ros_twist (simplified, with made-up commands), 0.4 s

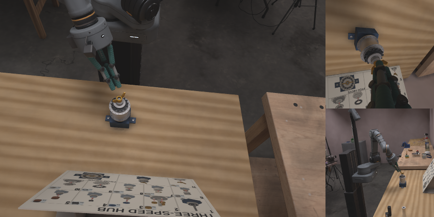R 421 67 184, 31 36 -88, -79 61 -3, 8. Base. Camera 868 162 795, -52 9 -85, -3 99 12

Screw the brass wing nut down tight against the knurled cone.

twist: {linear: {x: 0.015, y: -0.005, z: -0.001}, angular: {x: -0.53, y: 0.47, z: 0.01}}
gripper: {position: 0.000}
cmd_vel: {linear: {x: 0.000, y: 0.000}, angular: {z: 0.000}}
